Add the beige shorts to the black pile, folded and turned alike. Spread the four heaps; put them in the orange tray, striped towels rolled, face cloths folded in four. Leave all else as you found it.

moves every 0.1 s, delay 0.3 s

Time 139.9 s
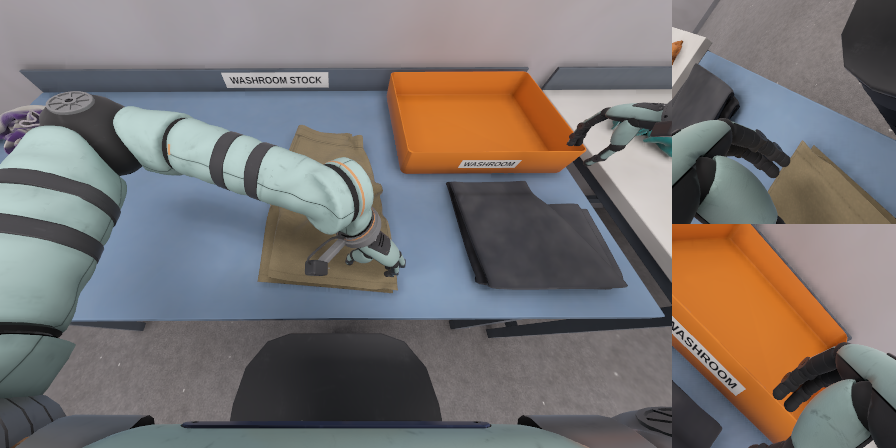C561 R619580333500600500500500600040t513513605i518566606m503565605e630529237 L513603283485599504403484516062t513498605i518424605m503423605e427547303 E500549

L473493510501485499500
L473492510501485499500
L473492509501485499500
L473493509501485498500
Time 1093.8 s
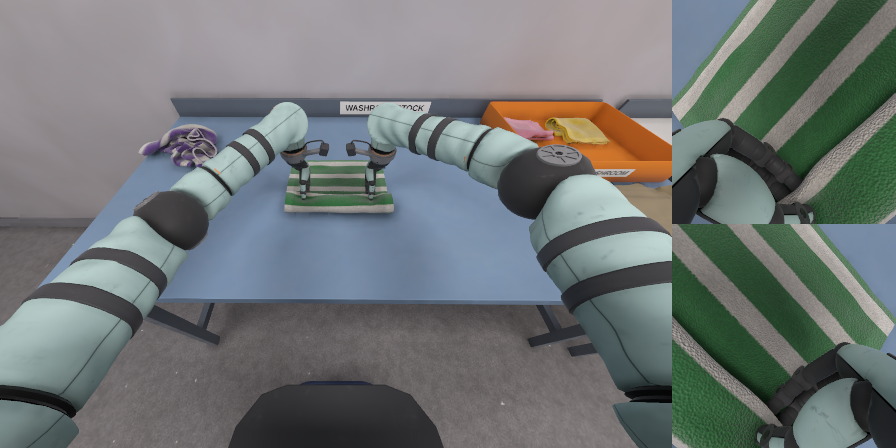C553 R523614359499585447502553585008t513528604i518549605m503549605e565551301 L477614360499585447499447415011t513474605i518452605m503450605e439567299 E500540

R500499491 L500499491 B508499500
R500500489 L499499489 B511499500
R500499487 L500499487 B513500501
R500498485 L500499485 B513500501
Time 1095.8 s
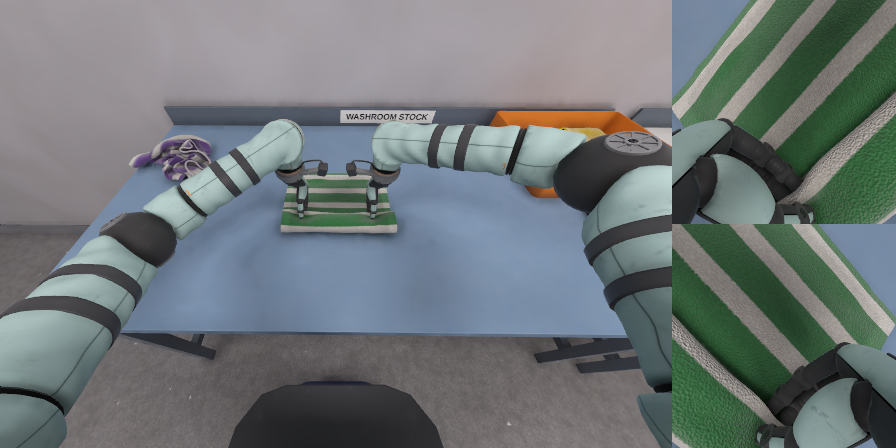C553 R523614343499585447502553585008t513528604i518549605m503549605e578545299 L477615344499585447499447415011t513474605i518452605m503450605e424575295 E500540

R500497499506500500500t500480500i500521500m500517500
R500496499508500500500i500516499m500516499
R500495500511500500500
R500493500512500499500
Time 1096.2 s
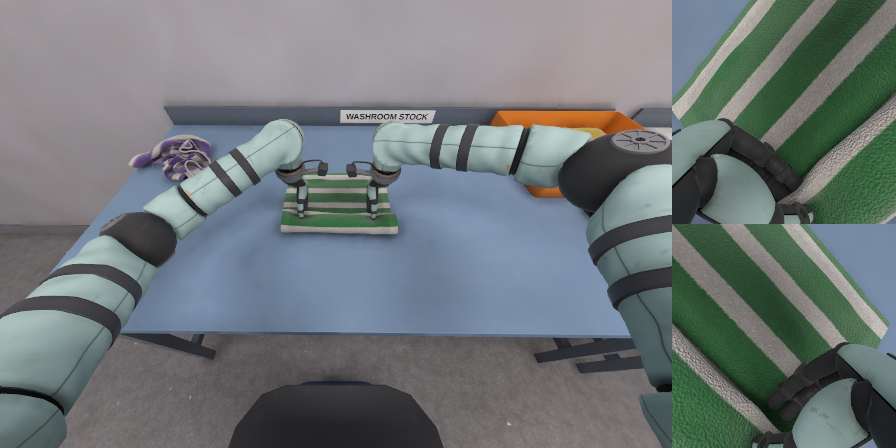C553 R523614344499587451502549587030t512518605i518560606m503560606e579544299 L477615344499585447499447415011t513474605i518452605m503450605e424574295 E500540

R500492498513500499500
R501492497515500500500
R500491496515500500500
R499489495513500500500
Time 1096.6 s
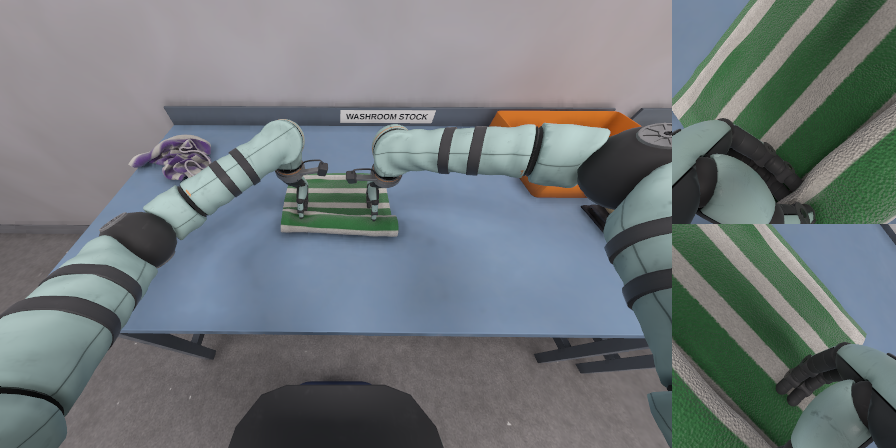C553 R523612344500594467502533594053t513507605i518572605m503572605e582542297 L477615344499585447499447415011t513474605i518452605m503450605e424575295 E500540

R499488494511500500500
R500489493510500500500
R500490493510500499500
R500492489512500499500
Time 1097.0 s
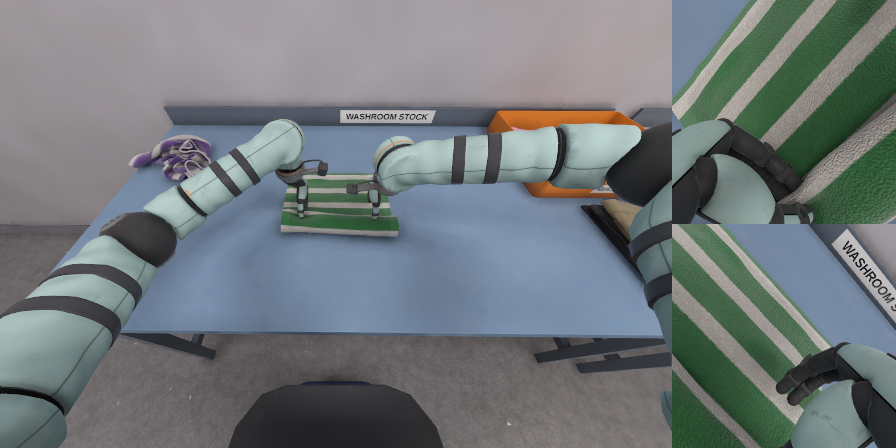C553 R523609344500599488502512599053t513507605i518572605m503572605e587539295 L477615344499585447499447415011t513474605i518452605m503450605e424575295 E500540

R500494484513500499500
R500495482514500500500
R499496482514500500500
R499499484514500499500e498506502
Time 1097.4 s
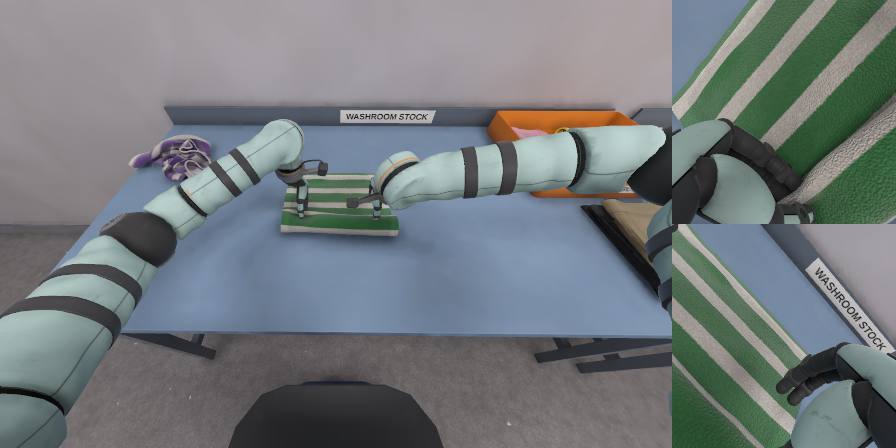C553 R523605340500600505502495600054t513507605i518572605m503572605e590537294 L477615344499585447499447415011t513474605i518452605m503450605e424574295 E500540

R499501487514500499500e496508503
R499502489513500500500
R499503489513500500500
R500505491511500499500
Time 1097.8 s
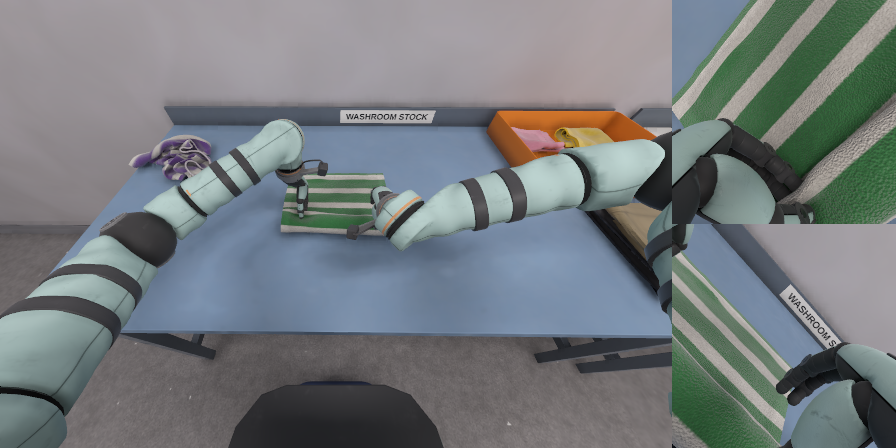C553 R523604334501596527502473596054t513507605i518572605m503572605e591538294 L477615344499585447499447415011t513474605i518452605m503450605e424575295 E500540

R500506494510501499500
R500507495509500500500
R499507495508500500500
R500504496505500500500
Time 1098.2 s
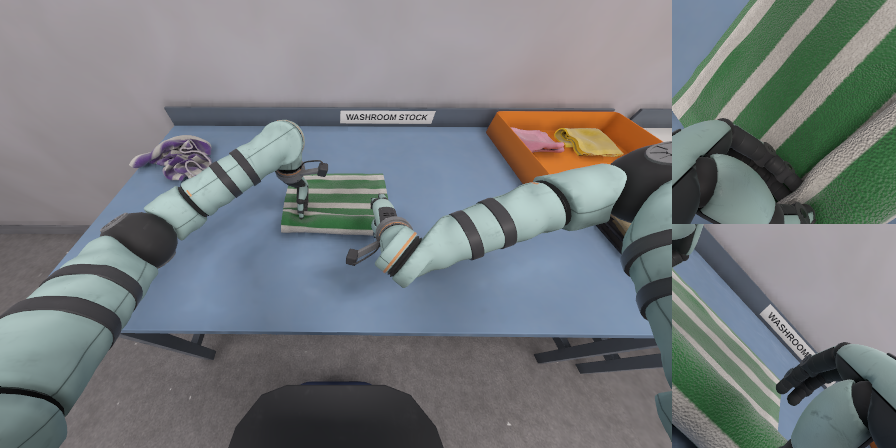C553 R523606331501590544502456590054t513507605i518572605m503572605e589545295 L477615344499585447499447415011t513474605i518452605m503450605e424575295 E500540

R500501498502500500500
hold
hold
R499502498e502508499
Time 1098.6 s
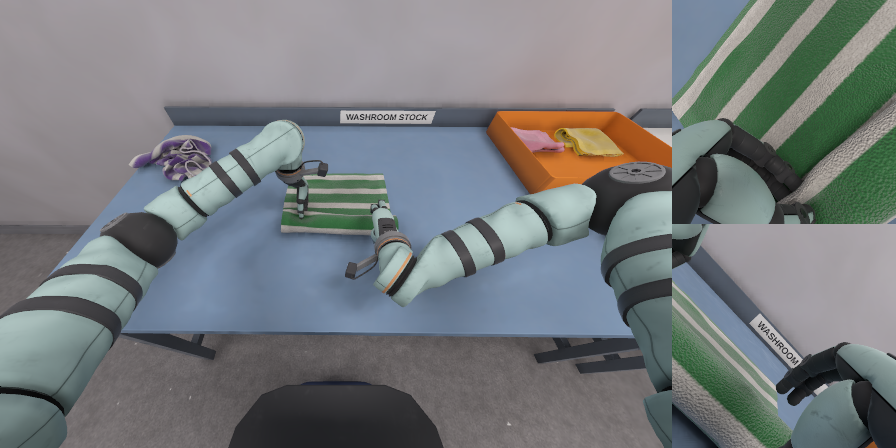C553 R523609330501585553502447585054t513507605i518572605m503572605e588552295 L477615344499585447499447415011t513474605i518452605m503450605e424575295 E500540

R500506498e503513498
R500507499e502513498
R500507499e501512498
R500507499e501511498
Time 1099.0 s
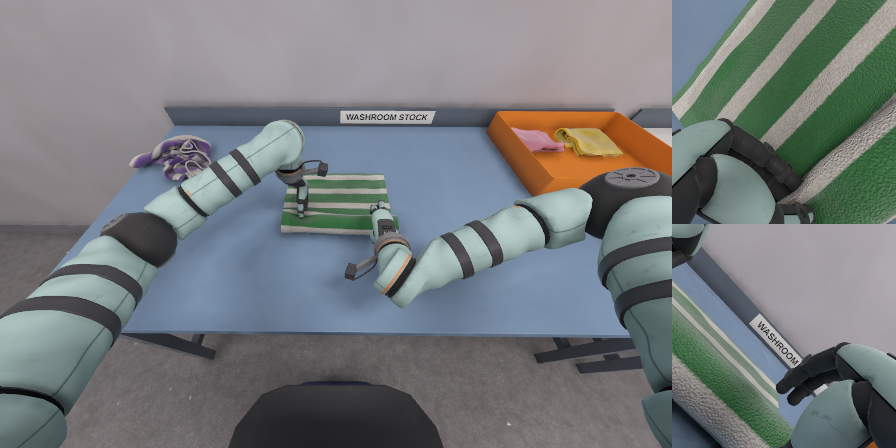C553 R522610330501585553502447585054t513507605i518572605m503572605e589554295 L477615344499585447499447415011t513474605i518452605m503450605e424575295 E500540

R500506499e501511498
R500503499
hold
hold
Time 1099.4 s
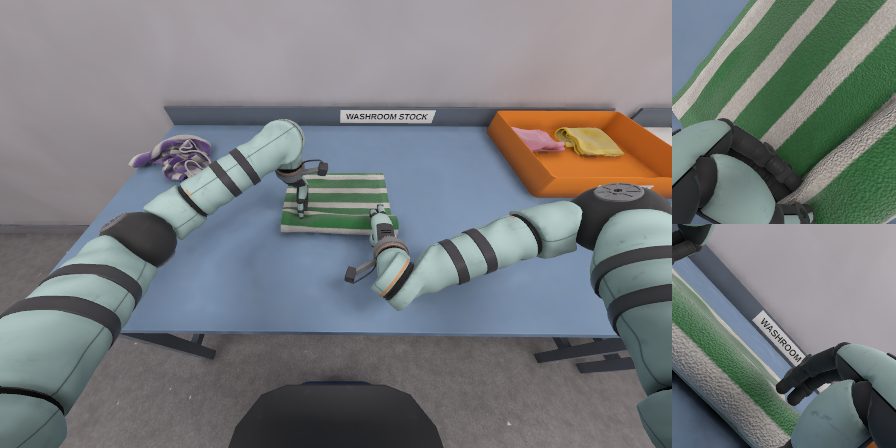C553 R522613330501585553502447585054t513507605i518572605m503572605e590559294 L477615344499585447499447415011t513474605i518452605m503450605e424575295 E500540

hold
R500500500t500506500i500494500m500495500e500503499
R500500501t500511500i500489500m500489500e502506498
R500500501t500512500i500488500m500488500e502507497
R500500501t500511500i500488500m500488500e502506497
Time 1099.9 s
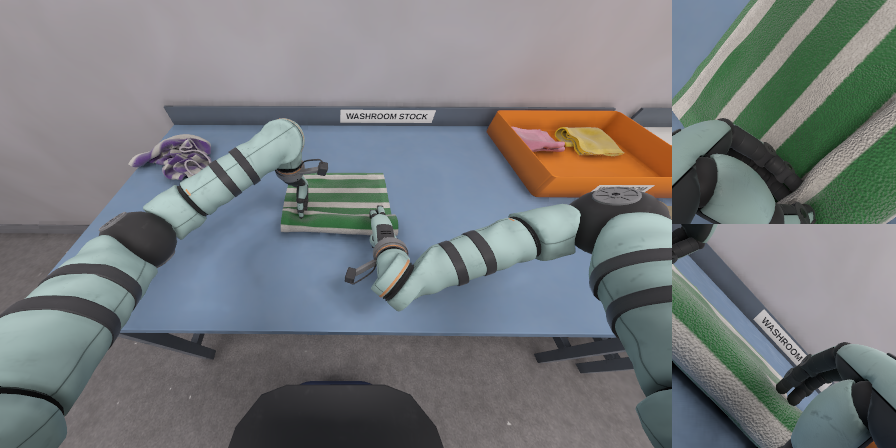C553 R522614330501585553502447585053t513507605i518572605m503572605e590561294 L477614344499585447499447415011t513474605i518452605m503450605e424574295 E500540

Rt500503499i500497500m500499500
R500499500t501518495i499488497m500495498
R499499501t503531487i499479492m500489496
R500500502t504536483i499475490m501486495
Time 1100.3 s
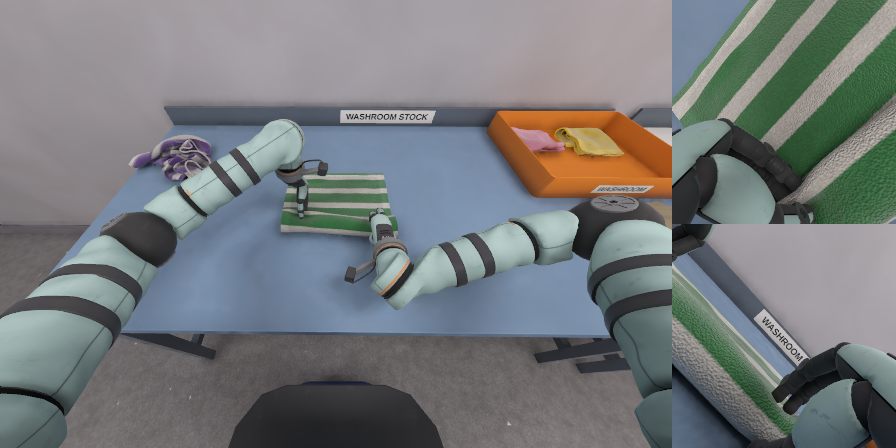C553 R523615331501585553502447585030t513518605i518561605m503561605e591564292 L477615344499585447499447415011t513474605i518452605m503450605e424575295 E500540

Rt504527486m501488497
R500499501t503522490i500483494m501492498
Rt503517493i502486496m500494499
R500500501t502513495i503488497m500495499
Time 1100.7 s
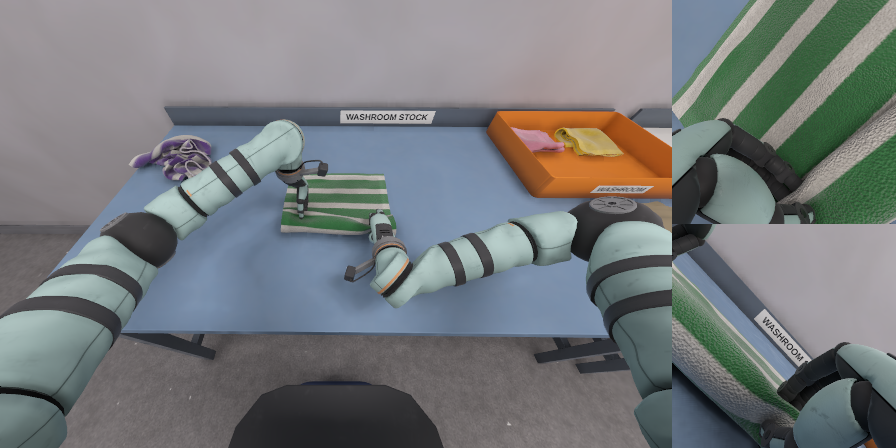C553 R522615332501585553502447585008t513532601i516552603m503554603e591564293 L477615344499585447499447415011t513474605i518452605m503450605e424575295 E500540

R500500501t501509498i502491498m500496500
R500500501t500506499i501493499m500497500
Rt500504499i500495499m500498500
Rt500503499i500496499
